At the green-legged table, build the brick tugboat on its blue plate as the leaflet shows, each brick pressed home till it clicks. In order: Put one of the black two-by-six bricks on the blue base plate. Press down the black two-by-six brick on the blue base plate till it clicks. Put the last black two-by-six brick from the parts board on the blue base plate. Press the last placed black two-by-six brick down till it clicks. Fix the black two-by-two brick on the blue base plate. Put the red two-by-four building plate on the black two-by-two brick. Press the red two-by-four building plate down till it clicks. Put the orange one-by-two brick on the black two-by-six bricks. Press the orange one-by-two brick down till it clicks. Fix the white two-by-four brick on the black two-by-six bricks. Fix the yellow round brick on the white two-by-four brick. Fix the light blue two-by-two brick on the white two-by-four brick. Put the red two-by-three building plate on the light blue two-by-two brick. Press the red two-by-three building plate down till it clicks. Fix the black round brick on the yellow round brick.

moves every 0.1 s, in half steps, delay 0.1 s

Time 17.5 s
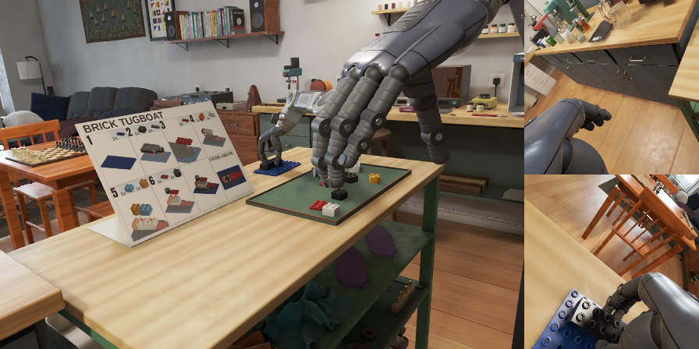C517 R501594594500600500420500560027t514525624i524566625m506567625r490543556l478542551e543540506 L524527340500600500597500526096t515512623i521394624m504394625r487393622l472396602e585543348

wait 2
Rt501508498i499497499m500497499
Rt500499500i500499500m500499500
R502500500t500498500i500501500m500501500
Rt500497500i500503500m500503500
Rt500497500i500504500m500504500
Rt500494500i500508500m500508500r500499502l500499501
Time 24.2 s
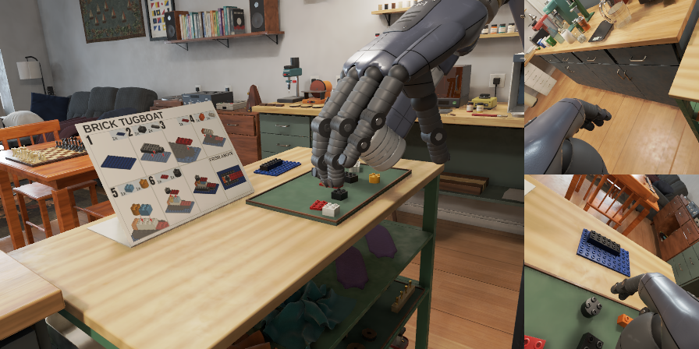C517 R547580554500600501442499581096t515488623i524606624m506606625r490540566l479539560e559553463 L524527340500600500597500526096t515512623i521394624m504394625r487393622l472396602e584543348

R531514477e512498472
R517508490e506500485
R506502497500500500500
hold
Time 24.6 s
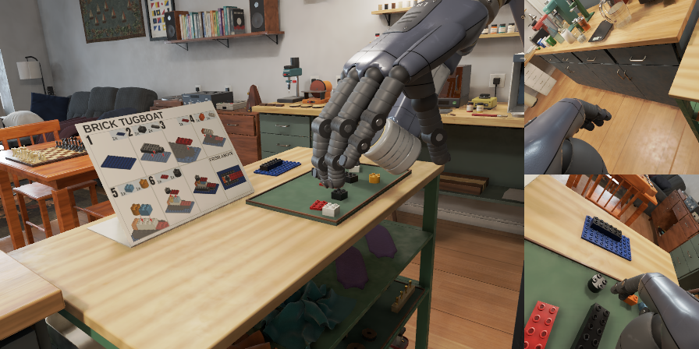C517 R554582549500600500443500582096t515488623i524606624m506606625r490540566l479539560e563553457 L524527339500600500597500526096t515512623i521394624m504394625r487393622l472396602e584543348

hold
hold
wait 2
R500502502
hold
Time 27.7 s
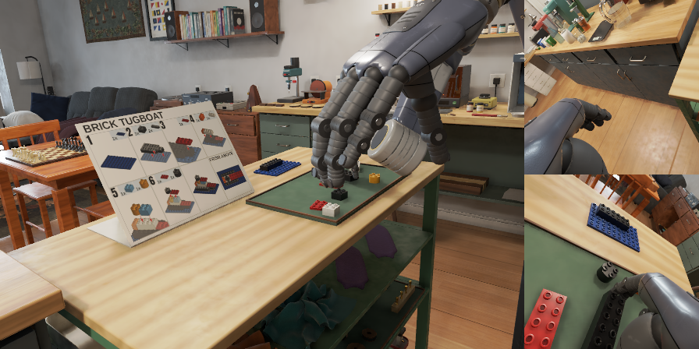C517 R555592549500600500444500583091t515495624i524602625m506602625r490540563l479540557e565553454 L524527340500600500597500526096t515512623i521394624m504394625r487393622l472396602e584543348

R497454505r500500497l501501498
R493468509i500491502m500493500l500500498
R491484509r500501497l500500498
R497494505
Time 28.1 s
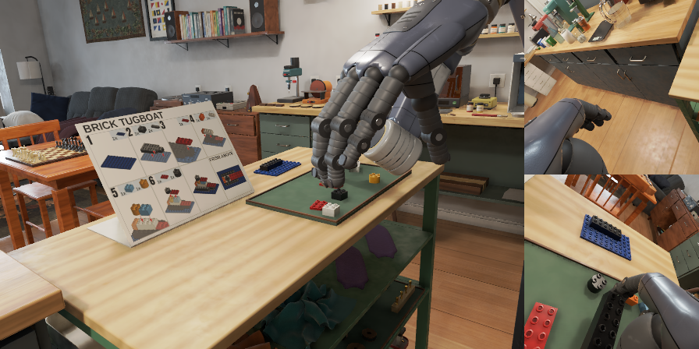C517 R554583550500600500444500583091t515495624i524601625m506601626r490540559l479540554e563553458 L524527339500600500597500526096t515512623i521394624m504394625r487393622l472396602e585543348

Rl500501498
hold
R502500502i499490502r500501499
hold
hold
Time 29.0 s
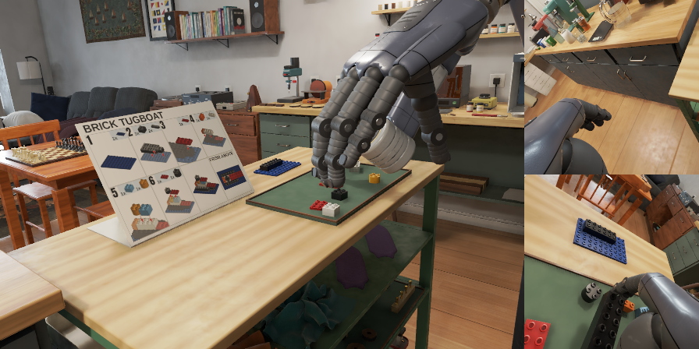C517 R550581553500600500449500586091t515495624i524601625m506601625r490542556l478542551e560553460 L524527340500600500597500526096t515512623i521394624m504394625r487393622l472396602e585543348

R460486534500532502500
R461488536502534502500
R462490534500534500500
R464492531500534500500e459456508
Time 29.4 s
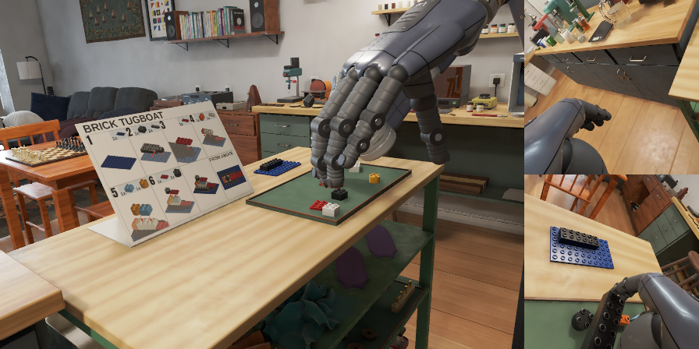C517 R541578561500600500472500596091t515495624i524601625m506601625r490542556l478542551e551546462 L524527340500600500597500526096t515512623i521394624m504394625r487393622l472396602e585543348

R464496531502534500500
R466498531502534500500
R466498531500534500500
R466498529500534500500
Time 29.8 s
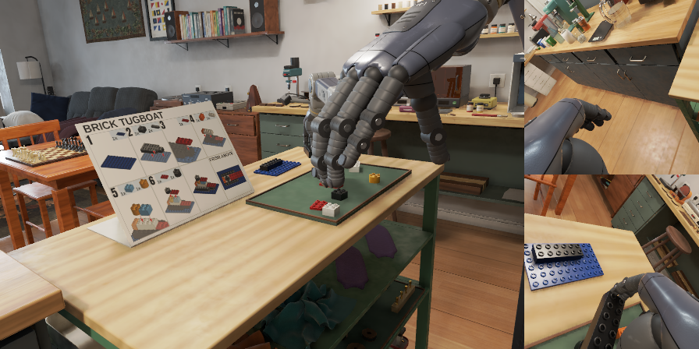C517 R532577568500600500498500600091t515495624i524601625m506601625r490542556l478542551e543537465 L524527340500600500597500526096t515512623i521394624m504394625r487393622l472396602e585543348

R466500529500534500500
R466504529500534500500
R466506531502534502500
R464508531502536502500
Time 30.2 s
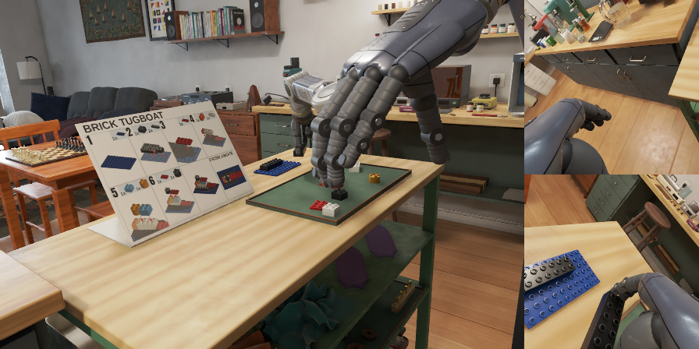C517 R524578574500600499524501597091t515495624i524601625m506601625r490542556l478542551e538533472 L524527340500600500597500526096t515512623i521394624m504394625r487393622l472396602e585543348

R462512532500536500500
R462516534500534500500
R462522534500532502500
R462524534500528502500
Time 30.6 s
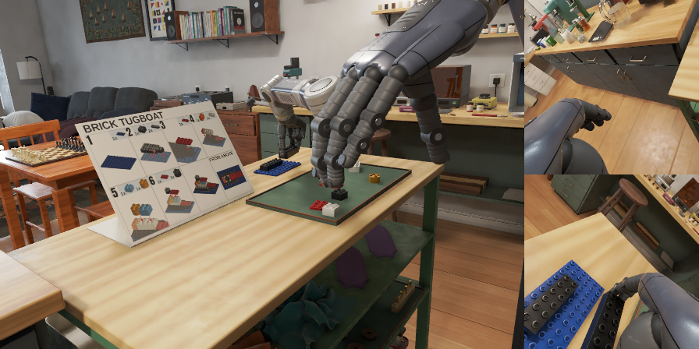C517 R515581582501600500549500587091t515495624i524601625m506601625r490542556l478542551e535531484 L524527340500600500597500526096t515512623i521394624m504394625r487393622l472396602e585543348

R469522527500518500500
R479518519500508502500
R489508510
hold
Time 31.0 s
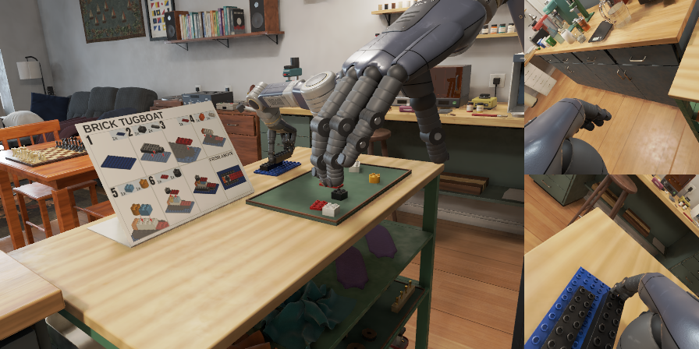C517 R509586587500600500559500581091t515495624i524601625m506601625r490542556l478542551e535529498 L524527340500600500597500526096t515512623i521394624m504394625r487393622l472396602e585543348

R502498498500500500500
hold
hold
hold
hold
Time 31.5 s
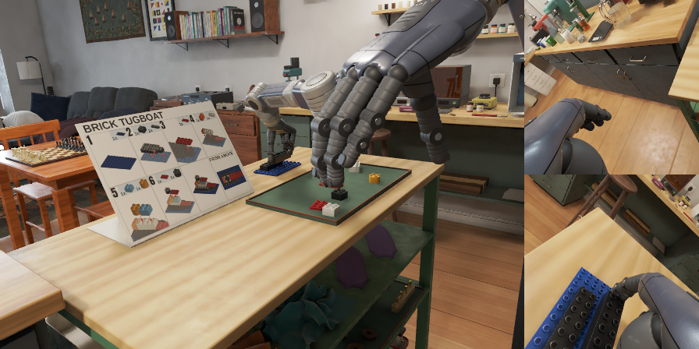C517 R508586587500600500559500581091t515495624i524601625m506601625r490542556l478542551e535528499 L524527340500600500597500526096t515512623i521394624m504394625r487393622l472396602e585543348

R502498498
R502496498
hold
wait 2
R502510500e498498502
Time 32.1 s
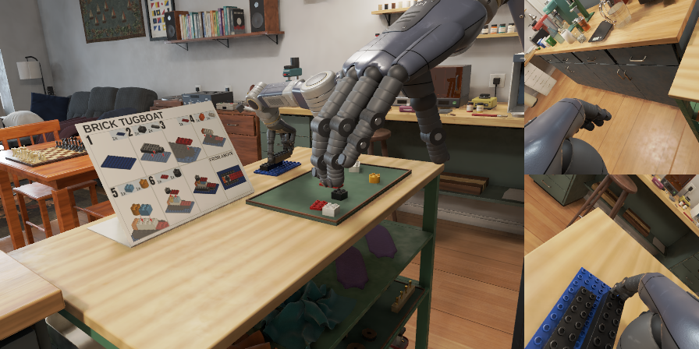C517 R508586587500600500559500581091t515495624i524601625m506601625r490542556l478542551e535528498 L524527340500600500597500526096t515512623i521394624m504394625r487393622l472396602e585543348

R502520500
R502520500
R502516502
R500510502
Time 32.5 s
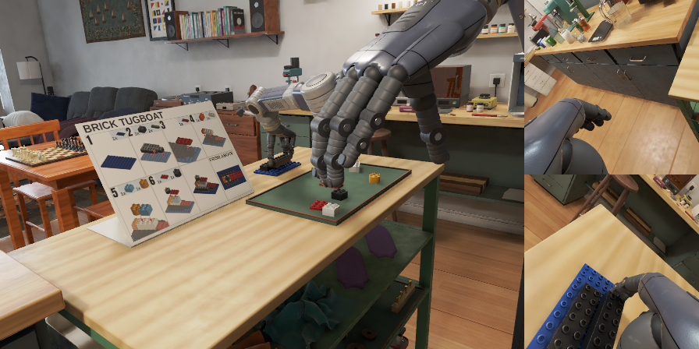C517 R508590587500600500559500581091t515495624i524601625m506601625r490542556l478542551e535529499 L524527340500600500597500526096t515512623i521394624m504394625r487393622l472396602e584543348

R497506505
R496506503
R500506500
R504508499
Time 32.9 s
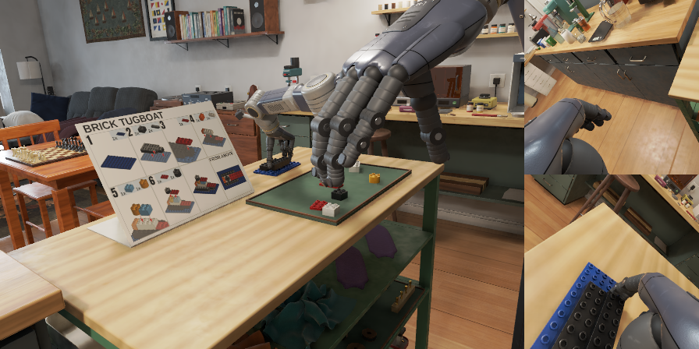C517 R507592588500600500559500581091t515495624i524601625m506601625r490542556l478542551e535529501 L524527340500600500597500526096t515512623i521394624m504394625r487393622l472396602e584543348

R502508500
R502504500
hold
hold
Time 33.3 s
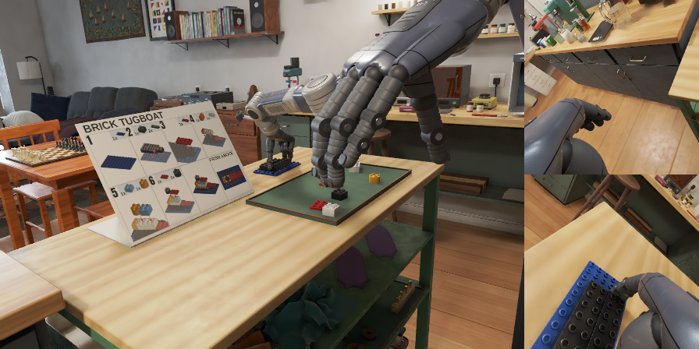C517 R507593588500600500559500581093t515494624i524602625m506602626r490543556l478542551e536530502 L524527340500600500597500526096t515512623i521394624m504394625r487393622l472396602e584543348

Rt501512502i500493502m500494501r500501500
R502500498t500504501i500498501m500498501r500501500
Rt500499500i500501500m500501500r500499500
R502498500t500498500i500502500m500502500r500499500
R504486499t500497500i500502500m500503500
R504474499t500497499i500503499m500504500
R502466498t500496499m500503500r500500503l500498504
R502468498i500502499r500499503l500499503
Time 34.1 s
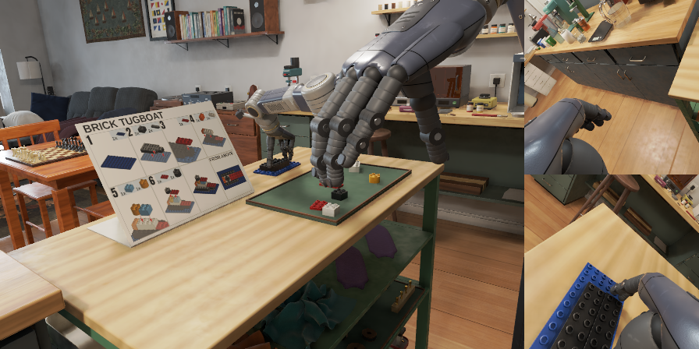C517 R507591588500600500559500581096t515490624i524604625m506605626r490542556l478542551e535529501 L524527340500600500597500526096t515512623i521394624m504394625r487393622l472396602e584543348

R502480498r500499507l501498506
Rl500500503
Ri500503499l500500503
Rr500500502l500500502
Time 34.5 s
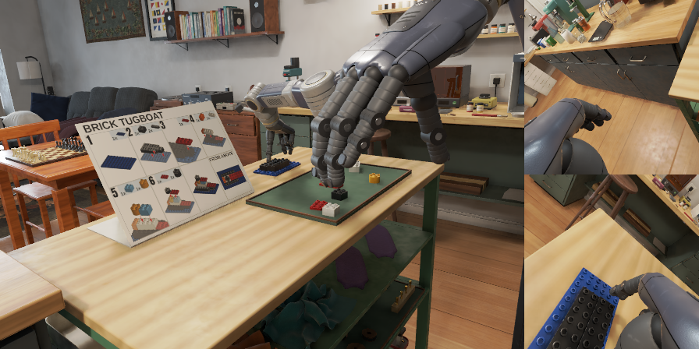C517 R507586588500600500559500581096t515488623i524602625m506607626r490541562l478540556e534528500 L524527340500600500597500526096t515512623i521394624m504394625r487393622l472396602e584543348

Rr500500502
Rr500500502
Rl501500501
hold
R504498501t500504502i500496501m500496500l501499501
R508500511t500512502i500488501m500488500l500499501
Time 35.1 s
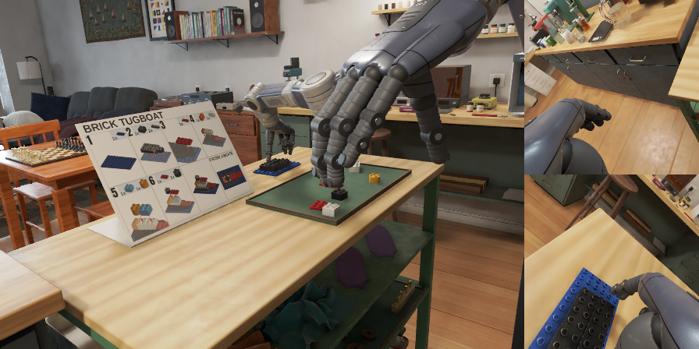C517 R507587588500600500559500581096t515488623i524604625m506607626r490541566l479540559e534528500 L524527340500600500597500526096t515512623i521394624m504394625r487393622l472396602e584543348

R513502520t500511501
R518502524t500512500i500493499m500489500
R518502524t500510500i500493499m500488500
R513500518t500511500i500491500m500488500
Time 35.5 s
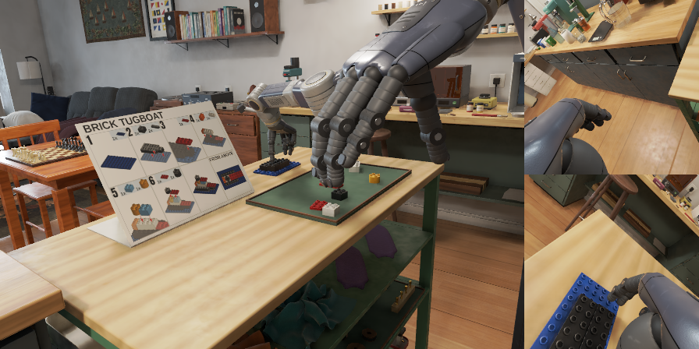C517 R510587592500600500559500581077t515501625i523592626m506594626r490541566l479539560e535528503 L524527340500600500597500526096t515512623i521394624m504394625r487393622l472396602e584543348

R510500511t500512500i500490500m500488500
R505508503t500511500i500489500m500490500e501496506
R504518499t500503500i500496500m500495500
R502526500t500502500i500495500m500496500
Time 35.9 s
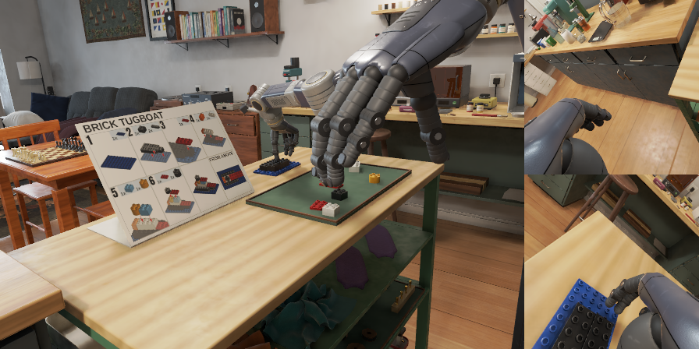C517 R511589595500600500559500581050t515515625i523580626m506579626r490541566l478539560e536528505 L524527340500600500597500526096t515512623i521394624m504394625r487393622l472396602e584543348

R504538497t501503500
R504552497
R504564497t501504500i500498499m500498499r500500499l500500499
R504562497t501505500i500498499m500498499r500500497l501501498
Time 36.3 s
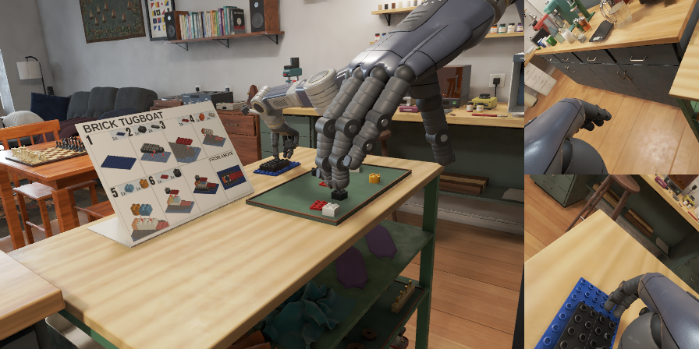C517 R511590595498600500559501581045t514515624i523575626m506575626r490541566l478539560e536528507 L525527338500600501597500526096t515512623i521394624m504394625r487393622l472396602e585543348

R504558497l501500497
R504538497i500499500r500500497l501500497
R503516495l500500498
R503494495r500501498
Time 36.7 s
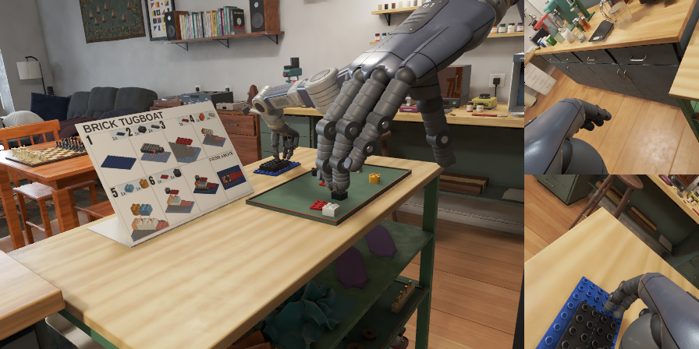C517 R511590595496600498559504581043t513515623i523573625m506574625r490541563l479539557e537528508 L525527339500600500597500526096t515512623i521394624m504394625r487393622l472396602e585543348

R506478497l500501499e491494481
R506476499t502501501i500502501m500502501r500500502l500500502
R506484497i500502500l500500502
Rt500499500
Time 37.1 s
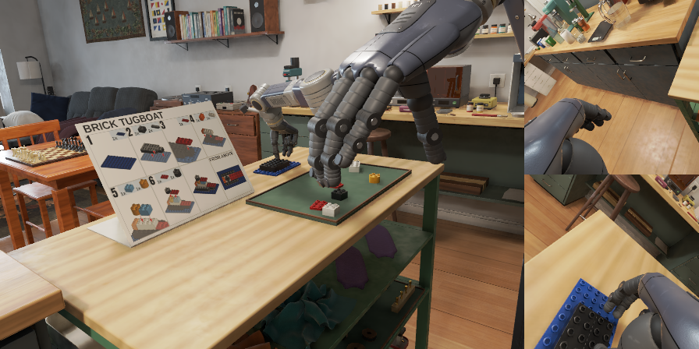C517 R511588595499600499559501581039t515519624i523574625m506574625r490541561l479540556e535527505 L524527340500600500597500526096t515512623i521394624m504394625r487393622l472396602e584543348

Rr500500502l500500502
Rr500500502
Rr500500502
R504498499
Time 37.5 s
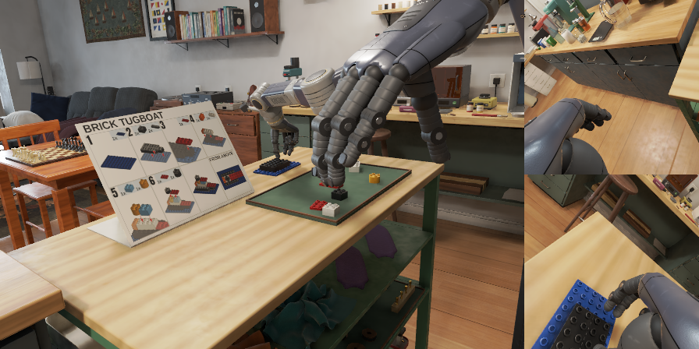C517 R511587595500600500559500581042t515518624i523575625m506575626r490541565l478539559e535527505 L524527340500600500597500526096t515512623i521394624m504394625r487393622l472396602e584543348

R512500500
R520502501
R514510502
R506518501
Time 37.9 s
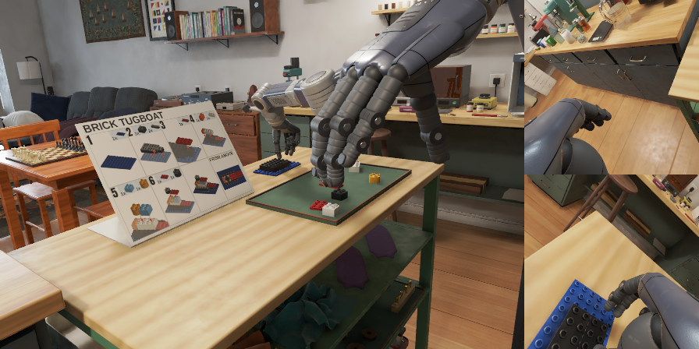C517 R513587595500600500559500581042t515518624i523575625m506575626r490541566l478539559e535528504 L524527340500600500597500526096t515512623i521394624m504394625r487393622l472396602e584543348

R502522500
R502522498
R504530497
R504538497
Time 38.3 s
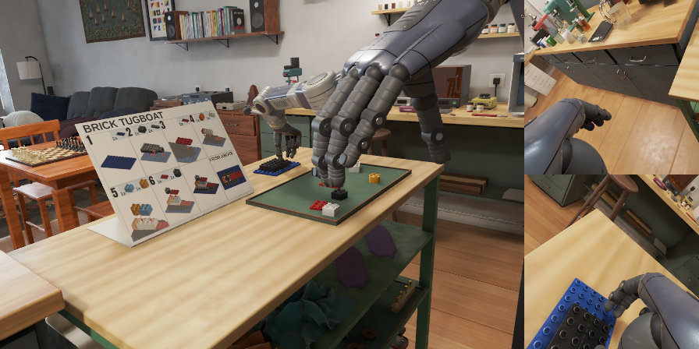C517 R513590596499600500559500581042t514518624i523575625m506575626r490541566l478539559e536529505 L524527339500600500597500526096t515512623i521394624m504394625r487393622l472396602e584543348

Rt502500501
hold
R504526499t502499502
R504514497
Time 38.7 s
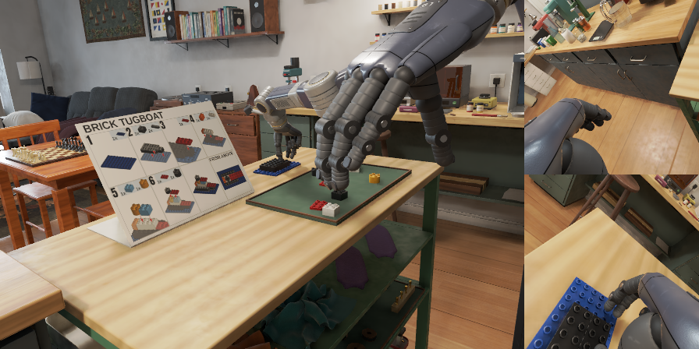C517 R513590595498600500559501581041t514519623i523575625m506575626r490541566l478539559e536529506 L525527339500600500597500526096t515512623i521394624m504394625r487393622l472396602e585543348

R502496498
R502480500
R504478499
R506486497t499500500
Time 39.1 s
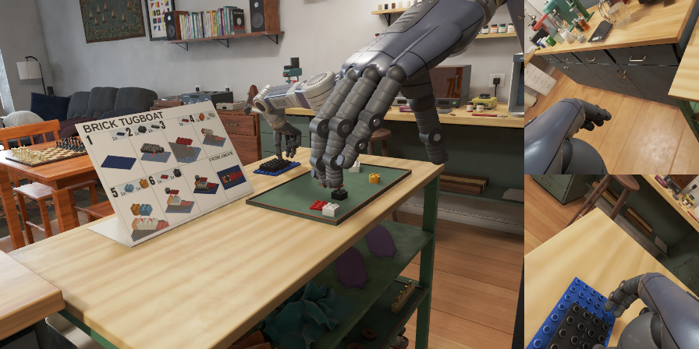C517 R513589596500600499559501581042t516518625i523575625m506575626r490541566l478539559e536529505 L524527340500600500597500526096t515512623i521394624m504394625r487393622l472396602e584543348

Rt499500499
hold
hold
hold
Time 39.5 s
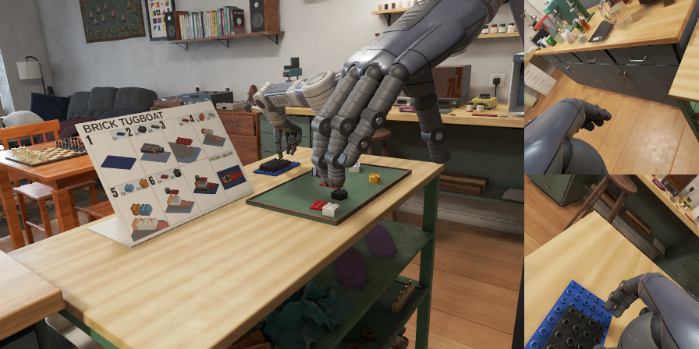C517 R514587595500600500559500581042t515518624i523575625m506575626r490541566l478539559e535528504 L524527340500600500597500526096t515512623i521394624m504394625r487393622l472396602e584543348

R503494492500494500500t500496500i500505500m500504499
R508488483500488500500e493498467
R510482474500480500500m500504500
R513478466500474500500
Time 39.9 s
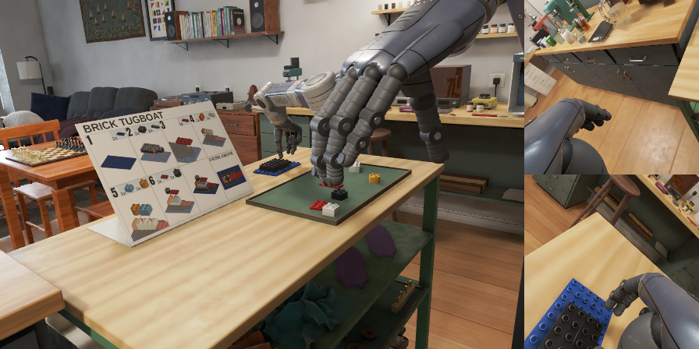C517 R514586594500600500555500583048t515515624i523579625m506578625r490541566l478539559e535528501 L524527340500600500597500526096t515512623i521394624m504394625r487393622l472396602e584543348

R515480462500470500500
R515480462500466500500
R515484462500466500500
R517488461500466500500e504500445
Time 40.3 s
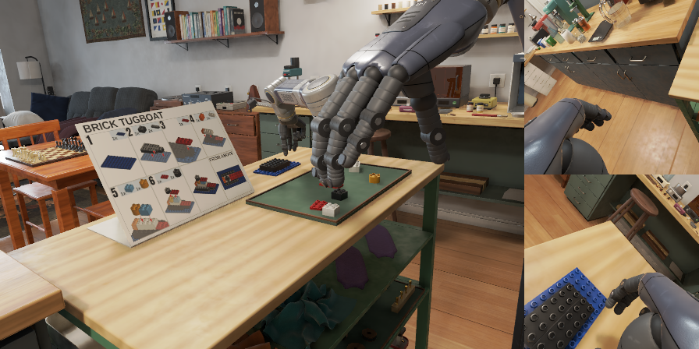C517 R517582586500600500535500594050t515514624i523580625m506580625r490541566l478539559e535530487 L524527340500600500597500526096t515512623i521394624m504394625r487393622l472396602e584543348

R515490463500466500500
R513492466500466500500
R514494468500464500500
R514492468500464500500
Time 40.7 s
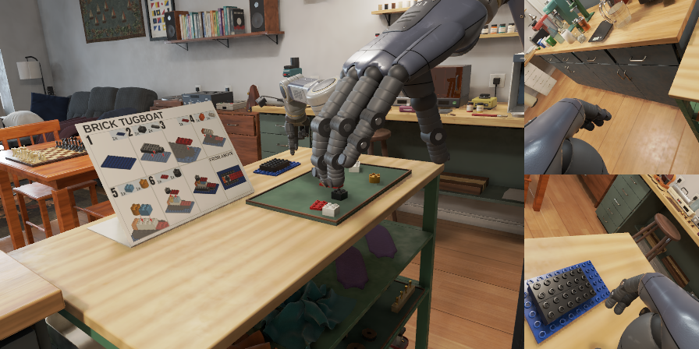C517 R520580578500600500509500600050t515514624i523580625m506580625r490541566l478539559e536531475 L524527340500600500597500526096t515512623i521394624m504394625r487393622l472396602e585543348

R514494468498466500500
R514496468498466500500e508504475
R514498468500466500500e511506476
R512496470500466500500
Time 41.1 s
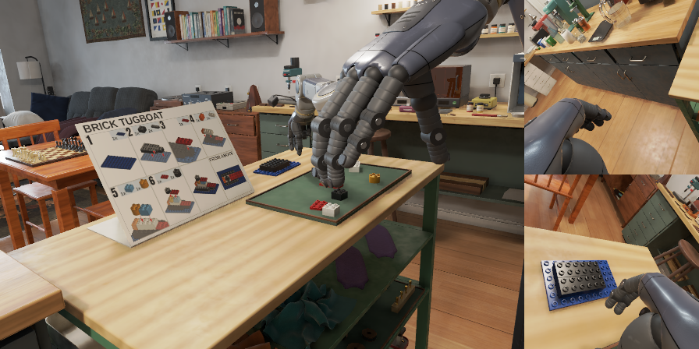C517 R522578570500600500482500598050t515514624i523580625m506580625r490541566l478539559e538532469 L524527340500600500597500526096t515512623i521394624m504394625r487393622l472396602e584543348

R512496470500466500500
R512498470500464500500
R512498472500464500500
R512498472498466500500
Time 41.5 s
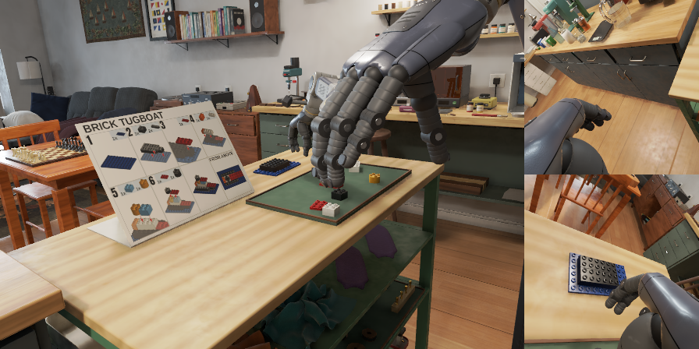C517 R524578564500600500456499590050t515514624i523580625m506580625r490541566l478539559e542536465 L524527340500600500597500526096t515512623i521394624m504394625r487393622l472396602e585543348

R512498472500466500500e512516498
R512498472500466500500
R512500470498466500500
R512500472498464500500
